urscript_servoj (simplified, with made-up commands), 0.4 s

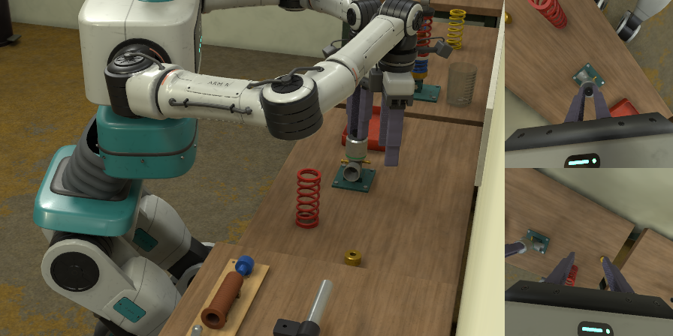R joints 97 35 -81 86 -85 103 -128, 507 -184 200, 0 0 -100, 0 -100 0, 69. L joints 89 18 -83 86 89 -96 -72, 480 50 124, 0 0 -100, -64 77 0, 20. Torso joints 219. Base. Camera 249 -1573 932, 0 87 -49, 100 0 0
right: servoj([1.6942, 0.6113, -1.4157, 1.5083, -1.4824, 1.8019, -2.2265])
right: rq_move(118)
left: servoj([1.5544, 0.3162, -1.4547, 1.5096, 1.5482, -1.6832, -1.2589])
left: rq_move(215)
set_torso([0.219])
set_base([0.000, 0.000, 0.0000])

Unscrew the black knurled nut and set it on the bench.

right: servoj([1.6927, 0.6119, -1.4164, 1.5097, -1.4834, 1.8001, -2.2262])
left: servoj([1.5595, 0.3181, -1.4613, 1.5099, 1.5549, -1.6770, -0.3669])
left: rq_move(227)
set_torso([0.220])
